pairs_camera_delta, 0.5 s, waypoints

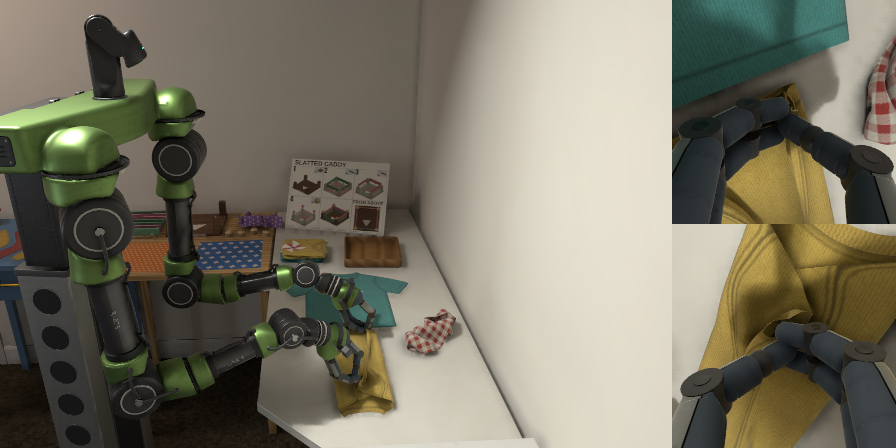R 47 377 1383, 49 80 35, -71 60 -38, 0, tips 0 0 139, 12 3 143, -12 5 144. L 86 296 1603, 49 80 36, 84 -31 -45, 0, tips 0 5 141, 12 -5 144, -12 -6 144. Base. Camera 914, 0 -92 -38

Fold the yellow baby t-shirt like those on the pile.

R: position x=-9 y=+5 z=-4 rotation rx=-0.3 ry=-2.5 rz=+4.8 thumb thumb_x=+0 thumb_y=-13 thumb_z=+6 index index_x=+0 index_y=+9 index_z=+3 middle middle_x=+0 middle_y=+6 middle_z=+2 | L: position x=-12 y=+2 z=+2 rotation rx=-0.2 ry=-1.6 rz=+5.1 thumb thumb_x=+0 thumb_y=-6 thumb_z=-2 index index_x=+0 index_y=+6 index_z=-2 middle middle_x=+0 middle_y=+6 middle_z=-2
